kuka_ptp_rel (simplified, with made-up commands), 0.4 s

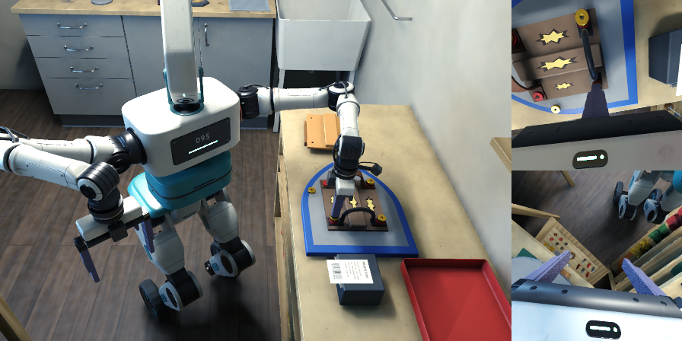R joints -9 123 27 109 -54 93 -149, 359 -359 1004, 0 0 -100, 0 100 0, 128. L joints 103 50 -95 96 -81 94 96, 479 265 875, -1 0 -100, 76 -65 0, 0. Torso joints 239. Base. Camera 1015 -493 1829, -58 47 -66, 61 79 2

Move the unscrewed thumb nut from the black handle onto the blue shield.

L: PTP_REL {A1 -1.11, A2 0.35, A3 1.60, A4 0.17, A5 -0.52, A6 0.52, A7 -22.92}
L: GRIP(0.4)
